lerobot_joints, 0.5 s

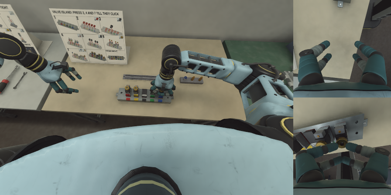R joints 61 43 -74 123 -102 96 7, 334 -104 95, -14 5 -99, -34 -94 0, 13, tips 19 -15 108, 19 15 108, -19 5 108, -19 -7 108. L joints 100 86 -101 119 101 -82 30, 387 322 166, 0 -22 -98, -100 2 0, 58, tips 19 37 131, 19 -37 131, -19 -36 131, -19 37 131. Torso joints 718. Base. Camera 110 -4 574, 39 -4 -92, -9 -100 0
{"right_j1.pos": 60.7, "right_j2.pos": 43.1, "right_j3.pos": -74.4, "right_j4.pos": 123.2, "right_j5.pos": -101.7, "right_j6.pos": 96.1, "right_j7.pos": 7.0, "right_grip.pos": 12, "right_thumb_x.pos": 18.6, "right_thumb_y.pos": -15.0, "right_thumb_z.pos": 108.3, "right_index_x.pos": 18.6, "right_index_y.pos": 14.6, "right_index_z.pos": 108.3, "right_middle_x.pos": -18.6, "right_middle_y.pos": 5.4, "right_middle_z.pos": 108.2, "right_ring_x.pos": -18.6, "right_ring_y.pos": -6.6, "right_ring_z.pos": 108.2, "left_j1.pos": 100.0, "left_j2.pos": 86.5, "left_j3.pos": -101.0, "left_j4.pos": 119.1, "left_j5.pos": 100.6, "left_j6.pos": -82.1, "left_j7.pos": 30.5, "left_grip.pos": 52, "left_thumb_x.pos": 18.6, "left_thumb_y.pos": 37.1, "left_thumb_z.pos": 131.2, "left_index_x.pos": 18.6, "left_index_y.pos": -36.8, "left_index_z.pos": 131.3, "left_middle_x.pos": -18.6, "left_middle_y.pos": -36.3, "left_middle_z.pos": 130.8, "left_ring_x.pos": -18.6, "left_ring_y.pos": 36.8, "left_ring_z.pos": 131.0, "t1.pos": 717.7, "forward.pos": 0.0, "left.pos": 0.0, "turn_left.pos": 0.0}

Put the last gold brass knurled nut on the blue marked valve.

{"right_j1.pos": 55.4, "right_j2.pos": 44.8, "right_j3.pos": -69.7, "right_j4.pos": 125.3, "right_j5.pos": -107.8, "right_j6.pos": 91.3, "right_j7.pos": 57.8, "right_grip.pos": 0, "right_thumb_x.pos": 18.6, "right_thumb_y.pos": -11.8, "right_thumb_z.pos": 107.0, "right_index_x.pos": 18.6, "right_index_y.pos": 9.8, "right_index_z.pos": 106.2, "right_middle_x.pos": -18.6, "right_middle_y.pos": 1.3, "right_middle_z.pos": 105.6, "right_ring_x.pos": -18.6, "right_ring_y.pos": -3.4, "right_ring_z.pos": 106.1, "left_j1.pos": 100.0, "left_j2.pos": 86.4, "left_j3.pos": -101.0, "left_j4.pos": 119.0, "left_j5.pos": 100.6, "left_j6.pos": -82.1, "left_j7.pos": 30.5, "left_grip.pos": 52, "left_thumb_x.pos": 18.6, "left_thumb_y.pos": 36.7, "left_thumb_z.pos": 131.1, "left_index_x.pos": 18.6, "left_index_y.pos": -36.6, "left_index_z.pos": 131.3, "left_middle_x.pos": -18.6, "left_middle_y.pos": -36.2, "left_middle_z.pos": 130.7, "left_ring_x.pos": -18.6, "left_ring_y.pos": 37.1, "left_ring_z.pos": 131.1, "t1.pos": 717.5, "forward.pos": 0.2, "left.pos": 0.0, "turn_left.pos": 0.0}
